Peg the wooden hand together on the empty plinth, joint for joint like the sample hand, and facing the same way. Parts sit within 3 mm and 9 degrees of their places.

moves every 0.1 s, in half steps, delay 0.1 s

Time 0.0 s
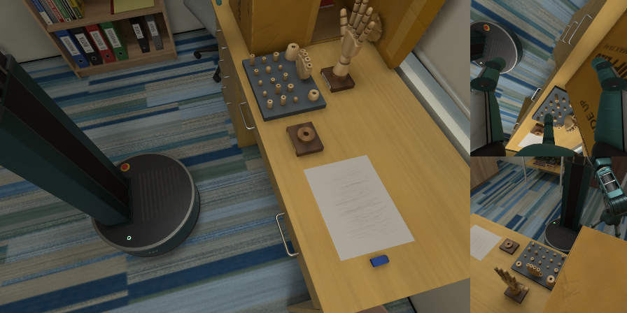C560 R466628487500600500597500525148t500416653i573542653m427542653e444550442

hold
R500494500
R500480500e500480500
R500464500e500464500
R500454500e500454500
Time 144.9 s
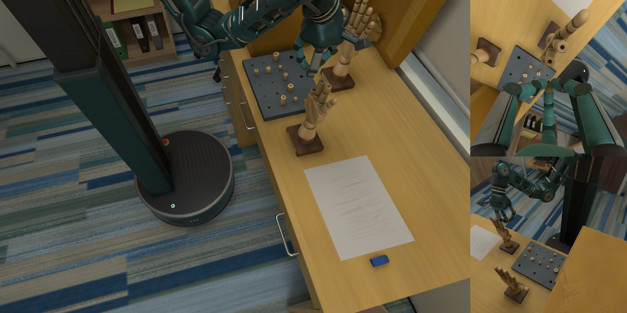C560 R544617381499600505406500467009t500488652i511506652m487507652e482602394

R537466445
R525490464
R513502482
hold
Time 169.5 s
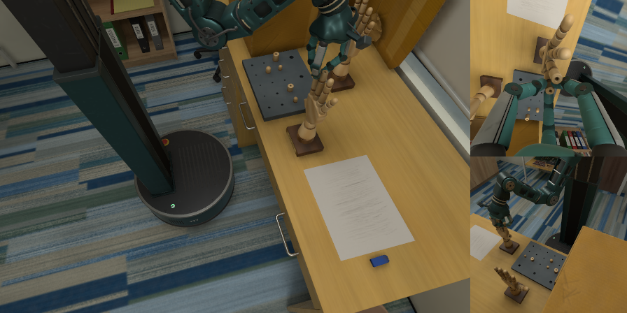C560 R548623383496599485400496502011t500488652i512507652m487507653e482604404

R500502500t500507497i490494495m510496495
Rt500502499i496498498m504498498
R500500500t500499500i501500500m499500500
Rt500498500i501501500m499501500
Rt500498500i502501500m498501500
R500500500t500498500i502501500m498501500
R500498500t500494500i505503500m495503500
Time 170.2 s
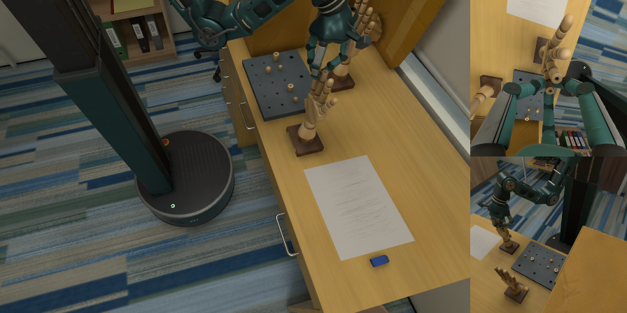C560 R548623383496599485400496502015t500486652i514508653m485509653e482604404

R500492503t500491500i506503500m494503500
R502484504m496502500
R502466507
R501452514
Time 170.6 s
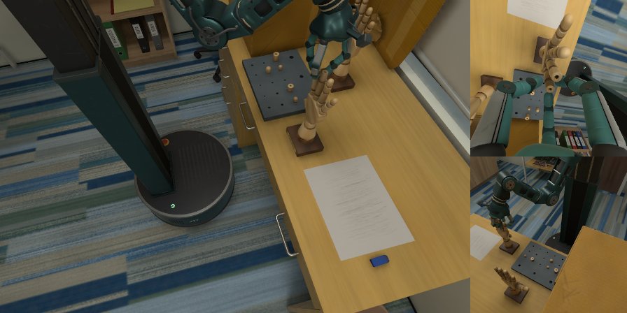C560 R548621383496599485400496502028t500478653i519511653m480511653e482604404

R500466541503498500500
R496496567504496501500
R495540574506492500500
R493574567507490498500
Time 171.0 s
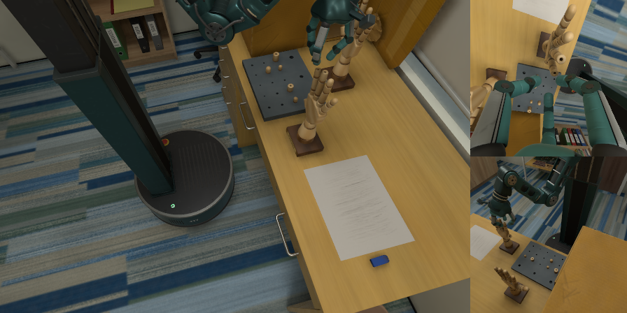C560 R548615391496599486400496500030t500477653i520512653m480512653e485602407

R491596554510490498500
R492602544510490498500
R494604536510492498500
R496606531510492498500
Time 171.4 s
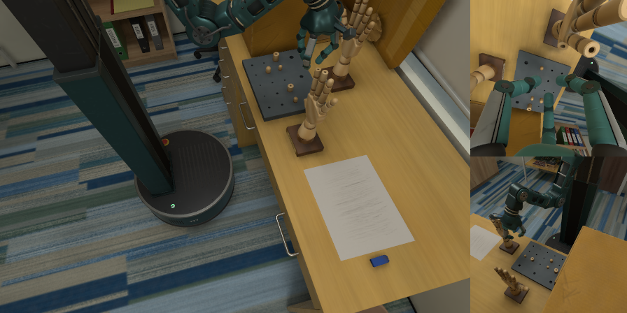C560 R547633403497600491400497493030t500477653i520512653m480512653e474609411

R495608526508490497500
R497608521508490497500
R498604514506492497500
R499598507506494497500
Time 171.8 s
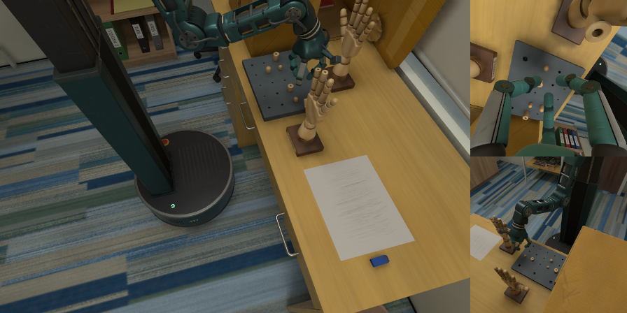C560 R546655409499600497401498487030t500477653i520512653m480512653e465612413

R500576503
R500552500
R500526500
R499510501
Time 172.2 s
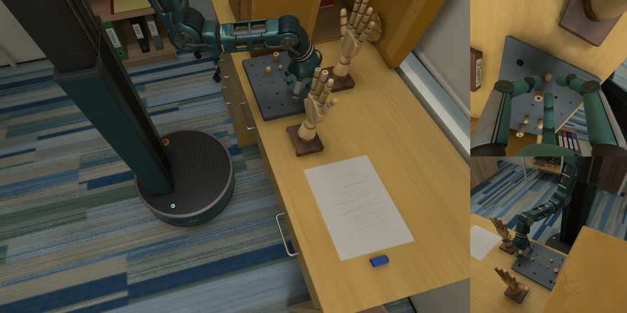C560 R546671410499600500401499484030t500477653i520512653m480512653e463613413

hold
hold
R501516499t500503500i497498500m503498500
R501534499500498500500t500505500i495497500m505497500
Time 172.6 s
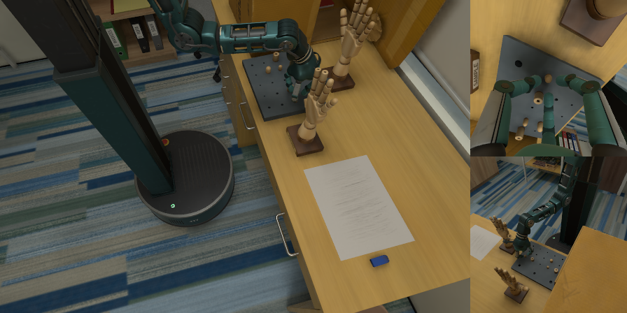C560 R546673410500600500401500484030t500477653i520512653m480512653e463613413

R501536499t500505500
R500528500t500505500i495497500m505497500
R500516500t500505500i495497500m505497500
Rt500505500i495497500m505497500
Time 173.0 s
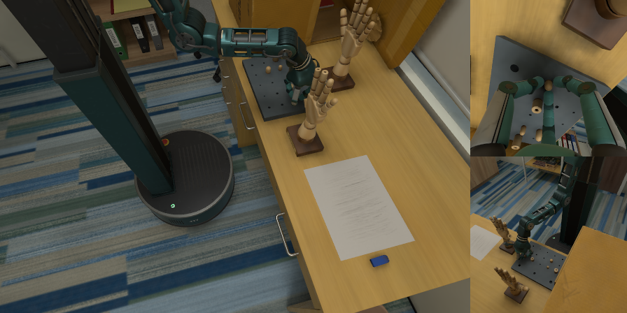C560 R546679410500600500401500483019t500482653i515509653m485509653e463613412

Rt500505500i495497500m505497500
Rt500501500i498499499m502499499
Rt500504498i493496496m507496496
Rt500508495i488493492m512493492
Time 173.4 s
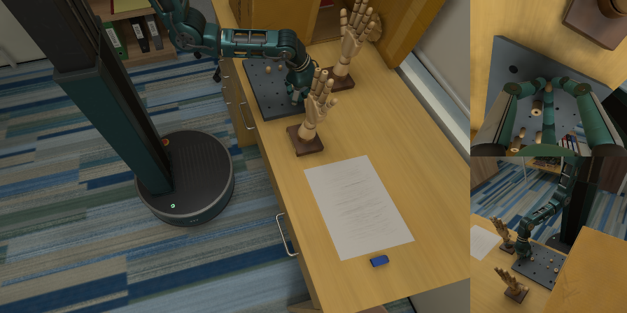C560 R546680410500600500401500483012t500486653i512507654m488507654e464613412

R500498500t500511494i485492491m515492491
R500482500
R500464500
R500452500
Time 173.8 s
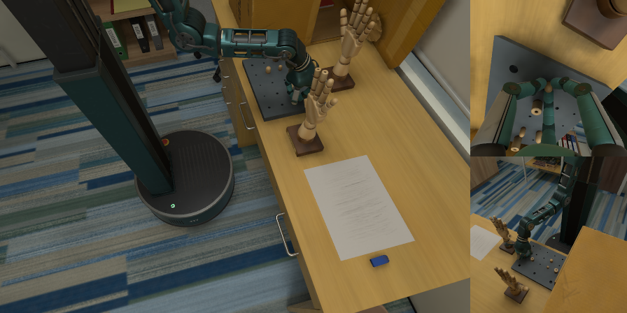C560 R546679410500600500401500483009t500487652i511506652m489506652e463613412

R499448499
R500430494
R501410490499502501500
R504396484499504501500
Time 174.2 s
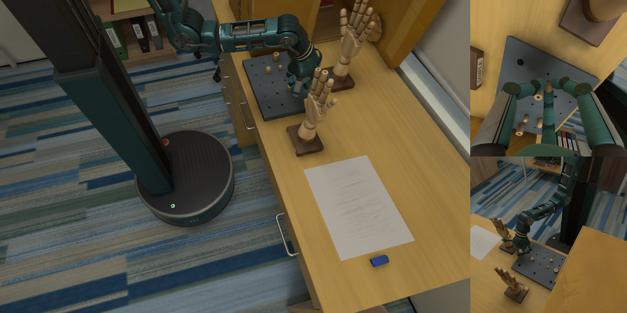C560 R546667410500600500401500483009t500487652i511506652m489506652e463613412

R503392479499504501500
R504390472499504499500
R504390466497504500500
R504392463499504501500
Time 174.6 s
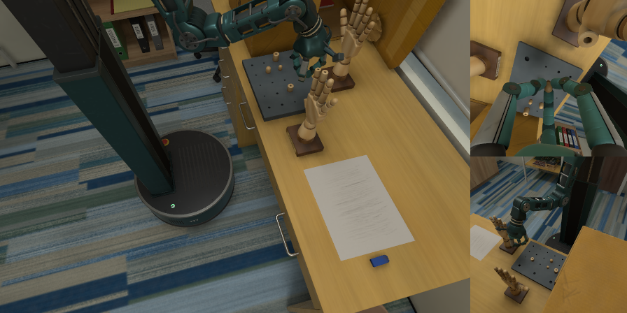C560 R546645406501600499401501486009t500487652i511506652m489506652e467611411

R505396459499504501500
R505398453497504500500
R506400449497504500500
R506402443497504500500
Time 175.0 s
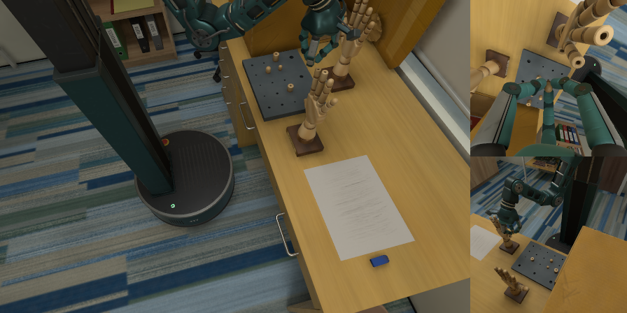C560 R547624397501600497401501489009t500487652i511506652m489506652e478607407

R507410436499504501500
R507426428499504501500
R508450426
R506490446500502500500
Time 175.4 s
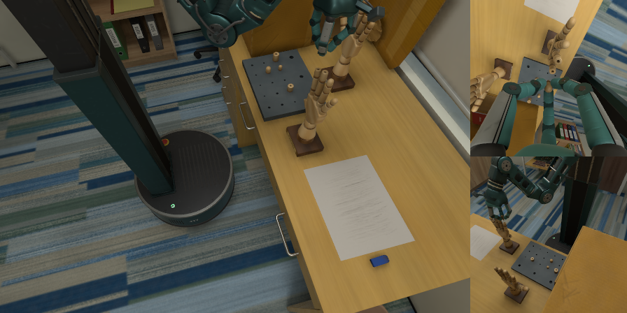C560 R549605384501600496400501491009t500487652i511506652m489506652e489598398

R503518473
R501522493
R500510500
hold
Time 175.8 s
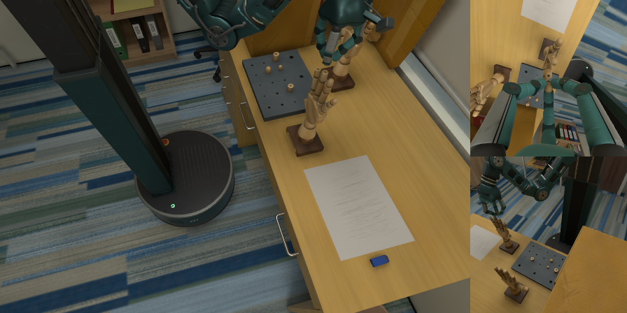C560 R550606377501600496400501492009t500487652i511506652m489506652e490597394

hold
R500508497
R501516496
R500522497
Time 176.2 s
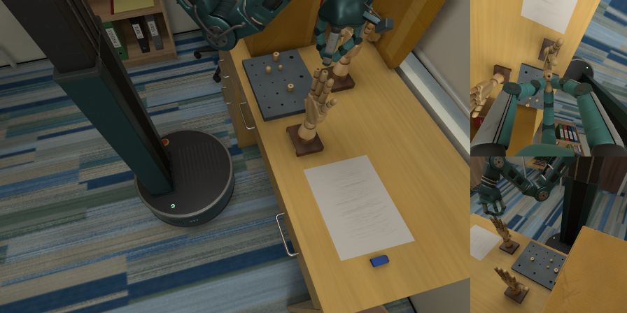C560 R550606376501600496400501492009t500487652i511506652m489506652e489597394

R500520500
R500518500
R500514500
R501512499
